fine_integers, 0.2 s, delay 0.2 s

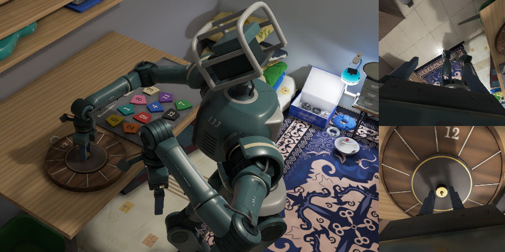R 494 -270 52, 0 0 -100, -41 -91 0, 34. L 329 259 387, 0 0 -100, 0 -100 0, 110. Base. Camera 495 1154 1412, -20 -73 -65, -98 21 6
49370,-26985,5225,-30681,6624,-52,3449,32903,25936,38711,31415,1,6,11000,0,0,0

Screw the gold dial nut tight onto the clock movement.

49367,-27004,5191,-30559,-7143,-22,3449,32910,25937,38704,31414,2,4,11000,-4,-5,-1
